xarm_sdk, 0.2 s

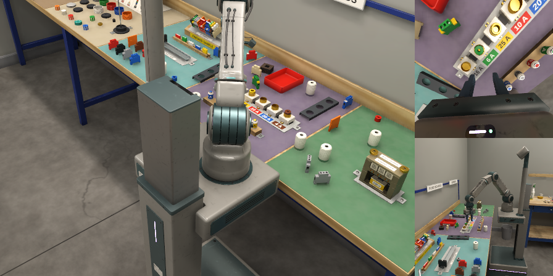R 455 408 100, 1 0 -100, -71 -70 0, 40. Base. Camera -634 -677 968, 53 58 -62, 75 -66 3
arm.set_servo_cartesian([454.8, 408.1, 100.1, -180.0, -0.4, -45.5])
arm.set_gripper_position(311)
base.move(0.0, 0.0, 0.0)

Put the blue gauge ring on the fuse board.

arm.set_servo_cartesian([426.8, 470.4, 98.9, -179.9, -0.3, -45.5])
